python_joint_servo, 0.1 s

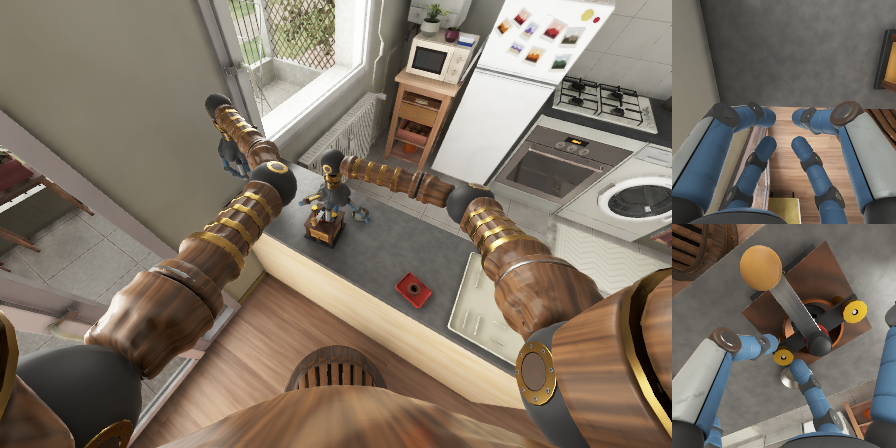R joints 23 63 -91 82 63 -86 81, 702 -19 1069, 0 0 -100, 94 -34 0, 28, tips 0 -24 178, 146 0 158, 0 24 179, -145 0 158. L joints -21 70 76 60 -65 -91 67, 855 338 1172, 0 0 -100, 22 -98 0, 34, tips 0 27 178, 27 0 178, 0 -27 179, -27 0 179. Torso joints 634. Base. Camera 112 -3 1866, 56 -2 -83, -4 -100 0
right.servo_j([0.403, 1.093, -1.586, 1.440, 1.095, -1.497, 1.407])
right.gripper.move(0.028)
right.move_thumb(0.000, -0.024, 0.178)
right.move_index(0.146, 0.000, 0.158)
right.move_middle(0.000, 0.024, 0.179)
right.move_ring(-0.145, 0.000, 0.158)
left.servo_j([-0.369, 1.220, 1.328, 1.044, -1.142, -1.587, 1.161])
left.gripper.move(0.034)
left.move_thumb(0.000, 0.027, 0.178)
left.move_index(0.027, 0.000, 0.178)
left.move_middle(0.000, -0.027, 0.179)
left.move_ring(-0.027, 0.000, 0.179)
torso.move(0.634)
base.move(0.000, 0.000, 0.000)

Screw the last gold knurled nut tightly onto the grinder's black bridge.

right.servo_j([0.403, 1.092, -1.585, 1.439, 1.096, -1.498, 1.411])
right.gripper.move(0.020)
right.move_thumb(0.000, -0.020, 0.178)
right.move_index(0.145, 0.000, 0.158)
right.move_middle(0.000, 0.020, 0.179)
left.move_middle(0.000, -0.028, 0.179)
left.move_ring(-0.028, 0.000, 0.179)
